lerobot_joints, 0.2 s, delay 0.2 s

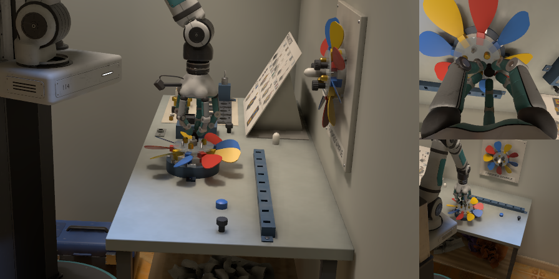R joints -18 20 128 0 32 -53, 447 127 105, 0 0 -100, 33 94 0, 28, tips 0 -22 147, 21 -7 146, 13 17 146, -13 18 146, -21 -7 146. Torso joints 633. Camera 1183 -1358 614, -40 86 -31, 90 43 3
{"j1.pos": -18.0, "j2.pos": 20.2, "j3.pos": 127.7, "j4.pos": 0.2, "j5.pos": 32.2, "j6.pos": -52.9, "grip.pos": 18, "thumb_x.pos": 0.0, "thumb_y.pos": -22.2, "thumb_z.pos": 146.5, "index_x.pos": 20.7, "index_y.pos": -7.3, "index_z.pos": 146.4, "middle_x.pos": 12.8, "middle_y.pos": 17.2, "middle_z.pos": 146.0, "ring_x.pos": -13.0, "ring_y.pos": 18.3, "ring_z.pos": 146.4, "little_x.pos": -21.4, "little_y.pos": -7.0, "little_z.pos": 146.3, "t1.pos": 633.4}

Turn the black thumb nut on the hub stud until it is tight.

{"j1.pos": -18.1, "j2.pos": 20.6, "j3.pos": 127.6, "j4.pos": 0.2, "j5.pos": 31.8, "j6.pos": -101.8, "grip.pos": 18, "thumb_x.pos": 0.0, "thumb_y.pos": -22.1, "thumb_z.pos": 145.8, "index_x.pos": 20.5, "index_y.pos": -7.1, "index_z.pos": 146.5, "middle_x.pos": 12.7, "middle_y.pos": 16.9, "middle_z.pos": 145.6, "ring_x.pos": -12.9, "ring_y.pos": 18.4, "ring_z.pos": 146.6, "little_x.pos": -20.7, "little_y.pos": -7.7, "little_z.pos": 145.5, "t1.pos": 633.4}
